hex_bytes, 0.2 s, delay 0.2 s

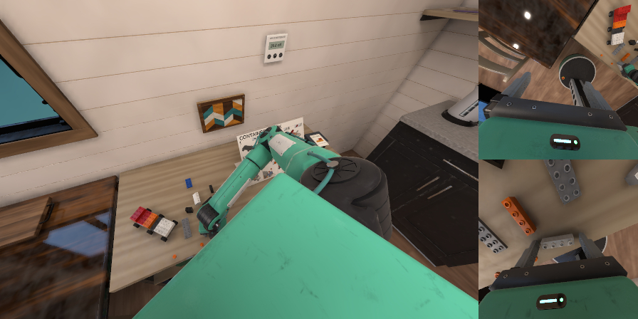R -105 780 231, 0 100 1, 100 0 9, 83. L -501 297 -111, 0 100 0, 70 0 72, 110. Base. Head -46 49. Camera 797, 0 75 66, 100 0 0

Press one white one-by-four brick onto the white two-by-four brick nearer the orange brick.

8008008008008008008D9800800800800800800000800800800800800
